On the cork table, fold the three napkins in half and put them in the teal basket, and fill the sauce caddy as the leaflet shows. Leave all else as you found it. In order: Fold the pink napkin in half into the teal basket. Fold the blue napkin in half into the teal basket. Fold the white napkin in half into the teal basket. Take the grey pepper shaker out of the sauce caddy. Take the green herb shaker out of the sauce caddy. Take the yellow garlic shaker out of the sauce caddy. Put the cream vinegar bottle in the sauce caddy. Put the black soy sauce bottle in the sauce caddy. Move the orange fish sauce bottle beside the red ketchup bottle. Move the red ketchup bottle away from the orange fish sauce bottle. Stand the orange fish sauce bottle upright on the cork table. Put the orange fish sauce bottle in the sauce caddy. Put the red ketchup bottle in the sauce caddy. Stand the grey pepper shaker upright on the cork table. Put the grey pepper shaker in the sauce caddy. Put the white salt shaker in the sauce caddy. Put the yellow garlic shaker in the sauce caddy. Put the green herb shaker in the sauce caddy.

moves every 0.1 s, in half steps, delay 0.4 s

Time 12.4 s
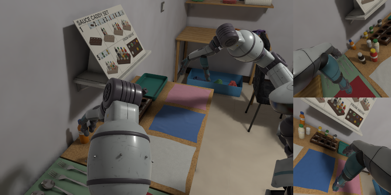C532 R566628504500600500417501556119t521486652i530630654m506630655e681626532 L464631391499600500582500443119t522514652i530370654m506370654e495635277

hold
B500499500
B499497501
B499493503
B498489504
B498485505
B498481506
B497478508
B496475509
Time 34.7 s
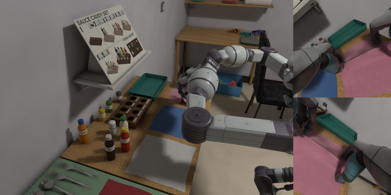C532 R582687581500600500407500536075t521510654i530606654m506605654e715643609 L565679537501600500593499463000t524434649i530418653m507446651e551642419

R500508500
R500508500
R500506500
R500508500t501501499
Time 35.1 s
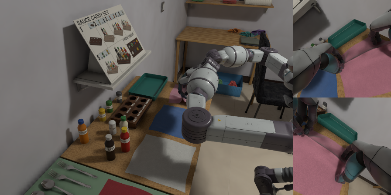C532 R582688581500600500407500536075t521510654i530606654m506605654e715644609 L565679537501600500593499463000t524434649i530418653m507446651e551642419

hold
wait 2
Rt501502500
Rm500500501
hold
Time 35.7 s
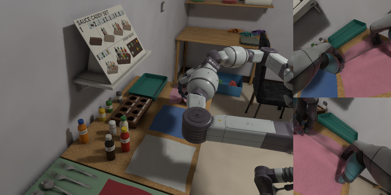C532 R582689581500600500407500536076t521509653i530606654m506605654e715644609 L565679537501600500593499463000t524434649i530418653m507446651e551642419

R499508501t501503501
hold
Rt501503501
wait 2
Ri500497500m500498500
R500508500t500504500i500495500m500495500
Ri500495500
Ri500495500
Ri500495500m500499500
Ri500495500m500501500
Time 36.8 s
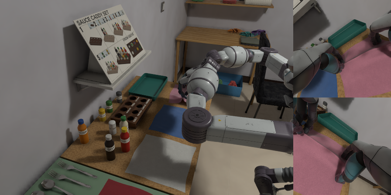C532 R582689582500600500407500536074t521510654i530603654m506605654e715644609 L565679537501600500593499463000t524434649i530418653m507446651e551642419

Rt500499500i500495500
Ri500495500
Ri500495500
Ri500495500
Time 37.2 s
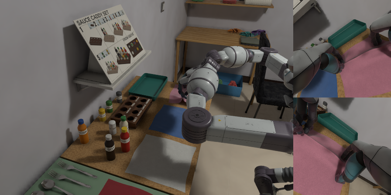C532 R582689581500600500407500536070t521510653i530597654m506604654e715644609 L565679537501600500593499463000t524434649i530418653m507446651e551642419

Ri500495500
hold
Ri500495500
Ri500494500
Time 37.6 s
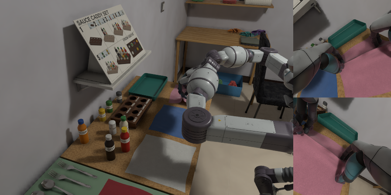C532 R582689582500600500407500536068t521509653i529592655m506604654e715644609 L565679537501600500593499463000t524434649i530418653m507446651e551642419

hold
Ri500493500
Ri500492499
Ri500491499
Ri500490499
hold
Ri500492499
R503508500i500491499
hold
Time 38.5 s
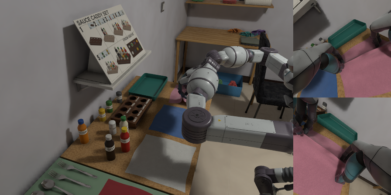C532 R581688582499600500407499536066t521509653i529587656m506604655e715644609 L565679537501600500593499463000t524434649i530418653m507446651e551642419

Ri500491499
Ri500490499
hold
Ri500489499
Ri500488498
Ri500488498
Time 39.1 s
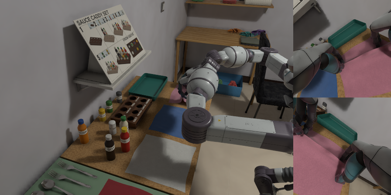C532 R581688582499600500407499536065t521509653i529583656m506604655e715644609 L565679537501600500593499463000t524434649i530418653m507446651e551642419

Ri500488498
Ri500490499
Ri500490499
Ri500488498
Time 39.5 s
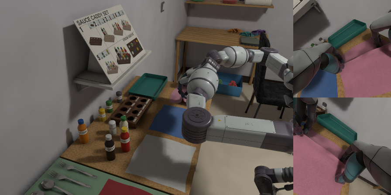C532 R582688582499600500407499536061t521509653i530576656m506604655e715644609 L565679537501600500593499463000t524434649i530418653m507446651e551642419

R503510497i500486498
R503508497t500503500i500490497m500499500
Rt501515499i499487495m500495499
Rt502526498i499483493m500491499
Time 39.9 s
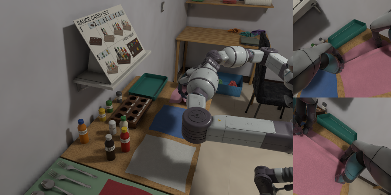C532 R581688582499600500407499536059t521509654i530573657m506604655e715644609 L565679537501600500593499463000t524434649i530418653m507446651e551642419

Rt502532495i499482492m500489498
R499506501t502528495i499485494m500489499
R499506501t501519495m500489499
R500506500t501518496m500491499
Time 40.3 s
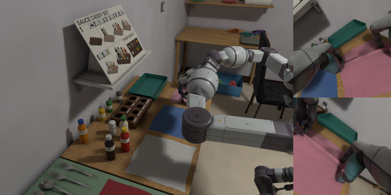C532 R582689581500600500407500536032t522524653i529554651m506598654e715644609 L565679537501600500593499463000t524434649i530418653m507446651e551642419

Rt502519495m500493499
Rt502520495m500494499
R499508501t502521495m500495500
Rt502522494m500495500
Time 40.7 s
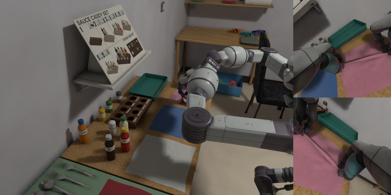C532 R582689581500600500407500536015t522533651i530550650m506586652e715644609 L565679537501600500593499463000t524434649i530418653m507446651e551642419

hold
Rt502522493m500497499
hold
Rm500498500
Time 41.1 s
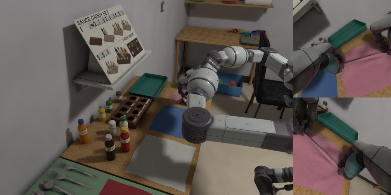C532 R582689581500600500407500536009t522536652i530552651m506579652e715644609 L565678537501600500593499463000t524434649i530418653m507446651e551642419

R499506501
Rt502522493
Rm500499500
R501508501
Rm500499500
hold
R500506500t503522494
hold
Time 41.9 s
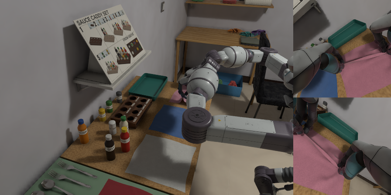C532 R582689581500600500407500536007t521537652i530553651m506576652e715644609 L565679537501600500593499463000t524434649i530418653m507446651e551642419

R500508500t503522493
Rm500499500
Rt503522493
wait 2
R500506503
hold
R499508501m500499500
R500508500
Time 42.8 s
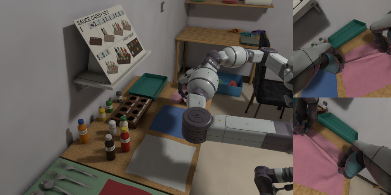C532 R582689581500600500407500536005t521538652i530554652m506574652e715644609 L565679537501600500593499463000t524434649i530418653m507446651e551642419

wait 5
R500506500
hold
R499508501
hold
hold
hold
R500504500 L499500501
R500500500 L499498501
R499490501 L500494500
R499480501 L500492500e500488503
R500470500500502500500 L500490500
R500466500 L500488500
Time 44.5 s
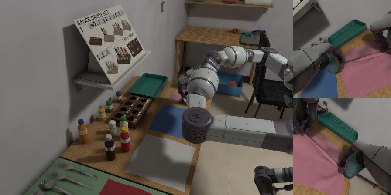C532 R582689581500600500407500536005t521539652i530555652m506573652e715644609 L565678537501600500593499463000t524434649i530418653m507446651e551642419

R499464501 L500488500
R499464501 L500486500
R500466500 L500484500e500478500
R500464500 L500480500501500501500e500464497
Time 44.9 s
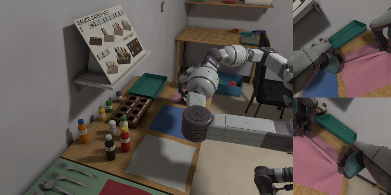C532 R582683582500600500407500537004t521539652i531555652m506573652e714643609 L565676537501600500593499463000t524434649i530418653m507446651e551640419

R500464500501500501500 L499474501500500503500e500456497
R499464499502500504500 L500472500502500504500e501458499
R499466499 L500468500e501466499
R499464501502500504500 L500466500502500504500e501472499
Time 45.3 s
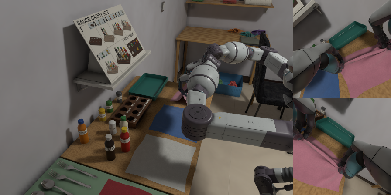C532 R582675582500600500407500537004t521539652i531555652m506573652e713642609 L565672537500600500593500463000t524434649i530418653m507446651e551635419

R499466501 L499464501
R499466501502500504500 L499464501502500504500
R500464500 L499464501
R500464500502500504500 L500466500502500504500
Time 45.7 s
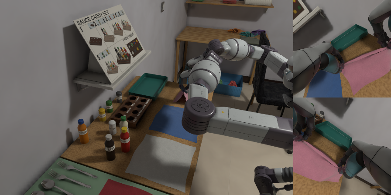C532 R581668582497600501407497537004t521539652i531555652m506573652e713640609 L564666537497600501593503463000t524434649i530418653m507446651e551628419

R500464500502500504500t503521493 L500466500502500504500e504456496
R500466500502500504500 L500466500502500504500e507438493
R500468500 L499466499e507446493
R500472500500500503500 L500470500501500501500
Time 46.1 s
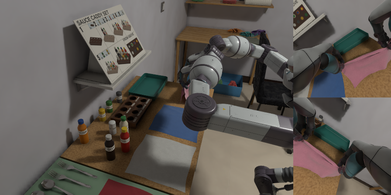C532 R581662582495600502407495537004t521539652i531555652m506573652e712639609 L564659538495600502593505464000t524434649i530418653m507446651e552624419

R497482500 L499480499501500501500
R499490501501500501500 L500490500
R499496501 L500496500
hold
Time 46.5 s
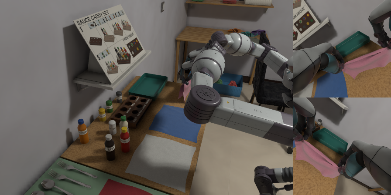C532 R581654582492600503407492537004t521540652i531555652m506573652e712638610 L564652538493600503593508464000t524434649i530418653m507446651e553615418

hold
hold
R500500500
hold
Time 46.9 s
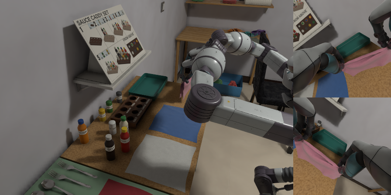C532 R581654582492600503407491537004t521540652i531555652m506573652e711638610 L564651538492600503593508464000t524434649i530418653m507446651e553614418

hold
hold
hold
hold
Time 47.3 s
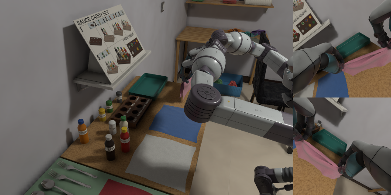C532 R581654582492600503407491537004t521540652i531555652m506573652e711638610 L564651538492600503593508464000t524434649i530418653m507446651e553614418

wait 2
R496500502 L494498503500500503500
R487498505500500503500 L487498505
R476498508502500504500 L475498510502500504500
R465496512502500507500 L464498513503500506500
R454496515503500508500 L454496515503500508500
R448494518505500510500e470500500 L447496517505500510500e500496497
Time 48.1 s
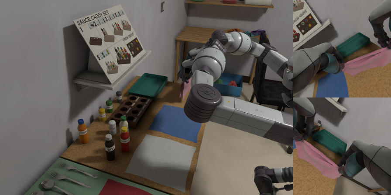C532 R580653582491600503407491537004t521540652i531555652m506573652e711638610 L563651538491600503593509464000t524434649i530418653m507446651e553614418

R447494520505500510500 L446496518505500510500e501492499
R447492520503500511500 L446494518505500510500
R448496518503500511500 L447494520505500510500
R447496520505500510500 L447496520505500510500
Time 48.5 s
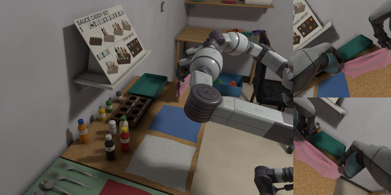C532 R571653586487599505408486536004t520540652i531555652m506573652e705639610 L554650541486599505592514464000t524434648i530418653m507446651e553614418

R447496517505500510500 L447496520506500511500
R447494517503500511500 L446494518505500513500e502496504
R448494518503500511500 L446494518503500511500
R449494521505500510500t504521493 L447494520505500510500
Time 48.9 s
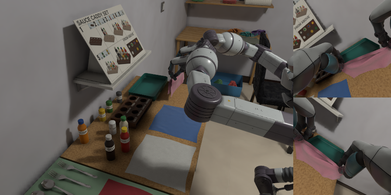C532 R560651590480598508409479536004t520540652i531555652m506573652e698640609 L543649545480598507591521464000t524434648i530418653m507446651e553614418

R447498520505500510500 L447498520505500510500
R446502521503500508500e467502495 L444502520503500508500e499506507
R444506520502500507500 L446506521503500506500e502506513
R449508521503500506500 L449508521503500506500e502506510
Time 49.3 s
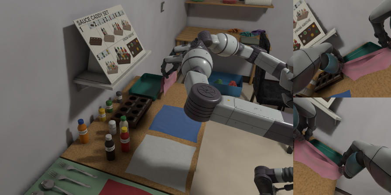C532 R550650593475596510410473535004t520540652i531555652m506573652e691642609 L533648549474596509590528465000t524434648i530418653m507446651e553614420

R455518516 L456518519503500506500
R462524515502500504500 L462528515
R472530510 L475538510
R485534508 L485538505
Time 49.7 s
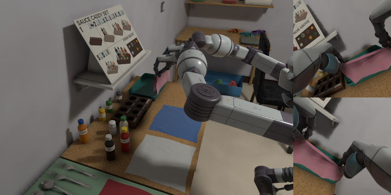C532 R539650597470595511412468535003t520541651i531556653m506573652e684643607 L521648553470595511588532466000t524434648i530418653m507446651e554616422

R493528505 L492530503
R497518500 L496520502
L499508501501500501500
R499502499
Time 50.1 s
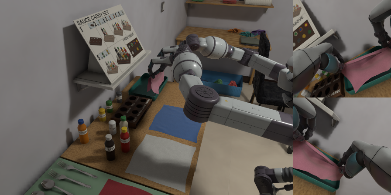C532 R531655600468594512412466534003t520541651i531556653m506573652e680645606 L514654556468594512588534466000t524434648i530418653m507446651e553620424

hold
hold
hold
hold
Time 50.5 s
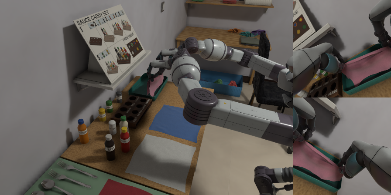C532 R531659600468594512412466534003t520541651i531556653m506573652e680646606 L513658556468594512587535466000t524434648i530418653m507446651e553622424

hold
hold
hold
hold
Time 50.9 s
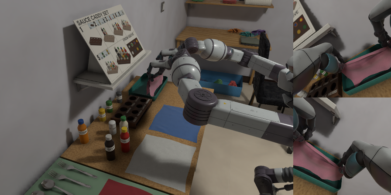C532 R531659601468594512412466534003t520541651i531556653m506573652e680646606 L513658556467594512587535466000t524434648i530418653m507446651e553622424

hold
R499502501 L497502500
R496506502 L494506500
R493512502 L490512502e500502500
R492516503 L486516506e502500504
R487520505 L482518508
R486522506 L479520508
R485526505 L479524508
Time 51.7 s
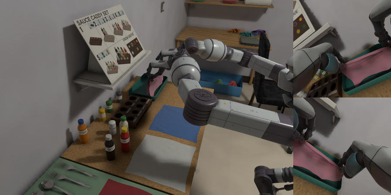C532 R530660601468594512412466534003t520541651i531556653m506573652e680647606 L512660556468594512587535466000t524434648i530418653m507446651e553623424

R486524506 L479524508500502500500
R486524506 L479522508
R485522508 L479520508
R483524506 L479522508
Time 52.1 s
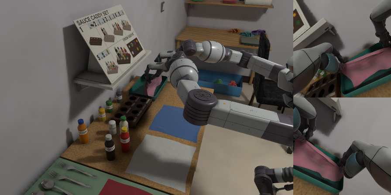C532 R527665602468594512412466534003t520541651i531556653m506573652e678648606 L508664558468594512588534466000t524434648i530418653m507446651e553625425

R483524506 L479524508
R482522508 L478522507
R482520508 L479520508
R481518507 L479520508e503506508
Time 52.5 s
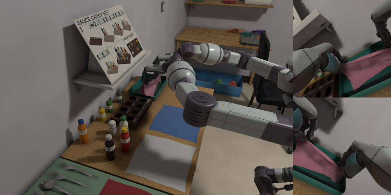C532 R524669603468594512412466534003t520541651i531556653m506573652e676650605 L504668560468594512587534465000t524434648i530418653m507446651e554628427

R479520508 L479522508
R476518508 L478520507
R475520510 L478522507501500499500
R475518510 L479520508
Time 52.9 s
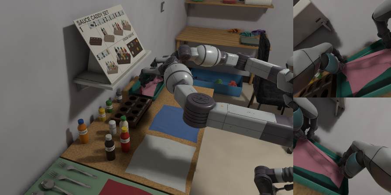C532 R520674605468594512412466534003t520541651i531556653m506573652e673652604 L499673562468594512587534465000t524434648i530418653m507446651e554630429

R475520510 L479520508
R476518508 L479520508
R478518510 L479520508
R476518508 L479522508
